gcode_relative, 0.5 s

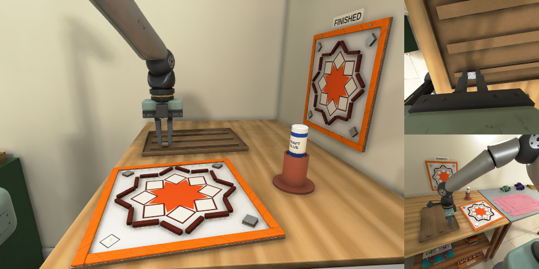R 413 424 812, 0 0 -100, 100 3 0, 18. Base. Camera 492 -230 1024, 5 96 -29, 100 -5 -1

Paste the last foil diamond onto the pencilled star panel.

G91 G1 X-8.4 Y-82.4 Z19.7 A0.0 B-0.1 C-8.1 S15.6
